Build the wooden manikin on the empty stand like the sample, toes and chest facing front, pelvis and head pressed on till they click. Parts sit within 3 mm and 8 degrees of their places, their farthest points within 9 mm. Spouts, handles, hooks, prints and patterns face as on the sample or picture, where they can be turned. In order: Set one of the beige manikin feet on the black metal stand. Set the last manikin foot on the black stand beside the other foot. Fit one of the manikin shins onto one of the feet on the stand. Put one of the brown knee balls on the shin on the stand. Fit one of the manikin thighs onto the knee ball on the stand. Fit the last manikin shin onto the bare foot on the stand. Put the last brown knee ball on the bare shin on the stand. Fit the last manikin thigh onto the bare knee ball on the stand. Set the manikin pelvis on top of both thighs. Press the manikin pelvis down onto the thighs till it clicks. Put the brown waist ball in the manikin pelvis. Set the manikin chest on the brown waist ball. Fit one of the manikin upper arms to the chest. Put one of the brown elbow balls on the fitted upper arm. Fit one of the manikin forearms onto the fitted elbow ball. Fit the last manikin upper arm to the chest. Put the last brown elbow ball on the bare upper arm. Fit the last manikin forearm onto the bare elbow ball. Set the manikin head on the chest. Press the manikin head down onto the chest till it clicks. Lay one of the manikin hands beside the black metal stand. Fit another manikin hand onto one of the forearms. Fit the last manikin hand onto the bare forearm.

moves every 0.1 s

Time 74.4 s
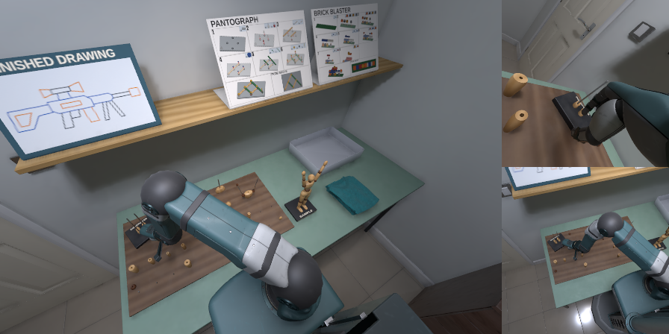C545 R386708342477595520410471531017t515524624i515570626m506544574e452582315 E472547

R502502482513487495500
R501503483513486495500
R501504484513487495500
R500504484512487495500
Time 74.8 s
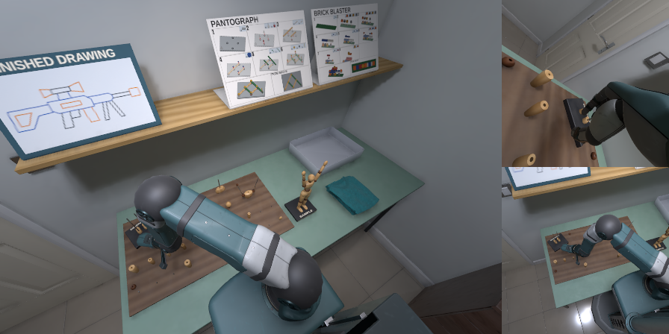C545 R387709336478592533404475507017t515524624i515570626m506544574e450582311 E472547

R500505484513487495500
R500505484513486496500
R500505484513487496500
R500505485513487496500
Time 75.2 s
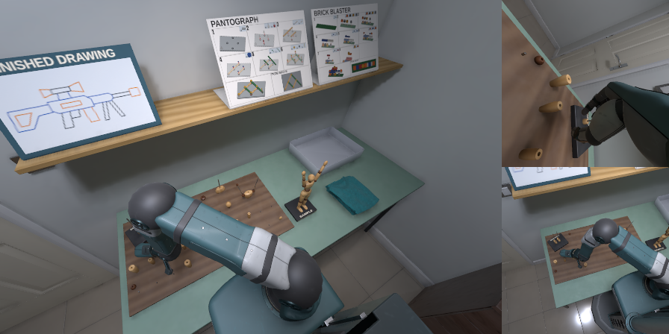C545 R387711330476586546403482484017t515524624i515570626m506544574e448584307 E472547

R500505485513487496500
R500505485513487496500
R500505485513487497500
R500505486512488497500
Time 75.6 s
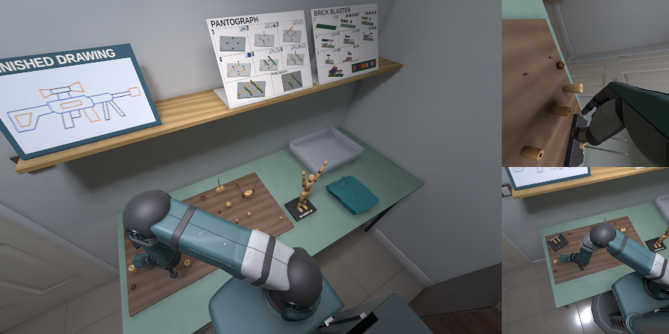C545 R387712325472578556407491465017t515524624i515570626m506544574e446586303 E472547

R500504488510490497500
R500503491508492498500
hold
R500500498501499500500
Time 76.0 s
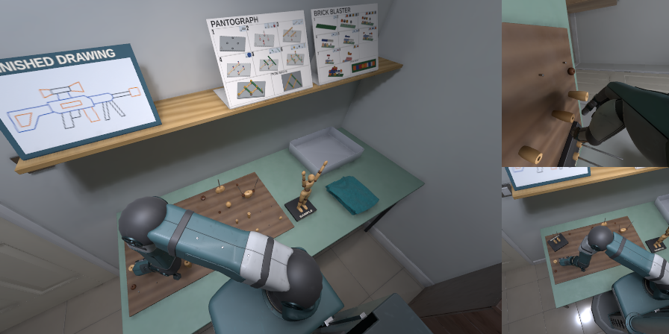C545 R387714321466571562412500452017t515524624i515570626m506544574e445587301 E472547

hold
R500500500
R500502500
R500508500
R501515500
